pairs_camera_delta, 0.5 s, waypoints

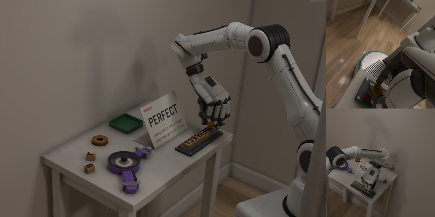R 175 51 1963, -7 89 46, 79 33 -52, 17, tips 19 39 176, 25 91 177, 10 64 99, -14 59 88, -31 57 80. Camera 993, 6 -89 -46

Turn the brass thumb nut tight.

position x=+0 y=+1 z=+0 grip=-17 thumb thumb_x=-8 thumb_y=+20 thumb_z=-1 index index_x=+10 index_y=-19 index_z=-3 middle middle_x=+0 middle_y=+0 middle_z=-1 ring ring_x=+0 ring_y=+0 ring_z=+0 little little_x=+0 little_y=+0 little_z=+0
